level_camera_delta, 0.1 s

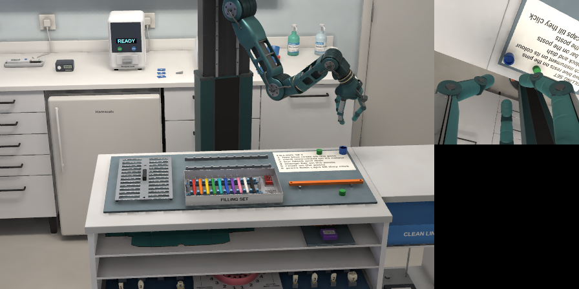R 480 982 2436, 1 99 12, -100 0 6, 44, tips 0 -30 152, 26 15 152, -26 15 152. Base. Camera 1139, 0 41 91, 100 0 0

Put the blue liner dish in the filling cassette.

R500521500500500500500i500500500m500500500 B500500500
